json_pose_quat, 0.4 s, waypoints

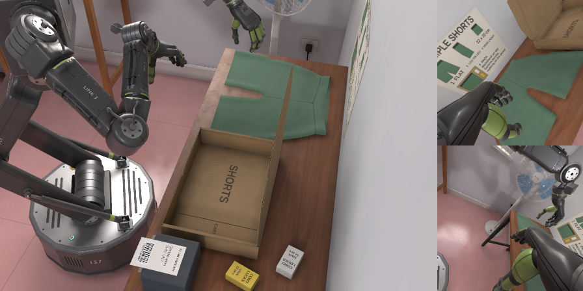R 351 -50 143, 0 1 -100, 72 70 0, 96, tips 15 -12 123, 21 106 124, 4 106 125, -13 107 122, -28 104 102. L 633 43 144, 1 0 -100, -66 76 0, 51, tips 15 -14 124, 20 -80 126, 4 -80 125, -12 -80 122, -27 -82 109. Base. Camera 321 -1215 1041, 12 67 -73, 98 -17 0
{"right": {"position": [0.351, -0.050, 0.143], "rotation": [0.003, -0.388, -0.922, -0.003], "gripper": 0.096, "thumb": [0.015, -0.012, 0.123], "index": [0.021, 0.106, 0.124], "middle": [0.004, 0.106, 0.125], "ring": [-0.013, 0.107, 0.122], "little": [-0.028, 0.104, 0.102]}, "left": {"position": [0.633, 0.043, 0.144], "rotation": [0.003, -0.350, 0.937, 0.000], "gripper": 0.051, "thumb": [0.015, -0.014, 0.124], "index": [0.020, -0.080, 0.126], "middle": [0.004, -0.080, 0.125], "ring": [-0.012, -0.080, 0.122], "little": [-0.027, -0.082, 0.109]}, "base": [0.000, 0.000, 0.000]}

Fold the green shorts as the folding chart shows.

{"right": {"position": [0.349, -0.050, 0.143], "rotation": [0.002, -0.388, -0.922, -0.003]}, "left": {"position": [0.632, 0.044, 0.146], "rotation": [0.000, -0.352, 0.936, 0.001], "gripper": 0.052, "thumb": [0.015, -0.014, 0.125], "index": [0.021, -0.080, 0.126], "ring": [-0.013, -0.080, 0.122]}, "base": [0.025, 0.000, -0.048]}
